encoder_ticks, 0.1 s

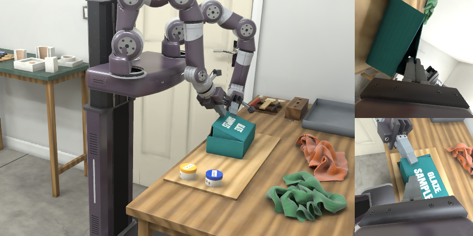R joints -28 4 71 99 140 36 -19, 335 55 132, 30 59 -75, 95 -12 28, 0. L joints 33 57 45 87 -104 -77 -82, 352 127 104, 28 -94 -18, 34 -8 94, 5. Torso joints 777. Base. Camera 854 -1417 660, -41 85 -34, 89 45 4
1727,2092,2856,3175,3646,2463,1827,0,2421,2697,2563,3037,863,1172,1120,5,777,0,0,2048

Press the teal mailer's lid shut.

1725,2097,2861,3166,3657,2460,1819,0,2423,2691,2560,3043,853,1168,1131,25,777,0,0,2048
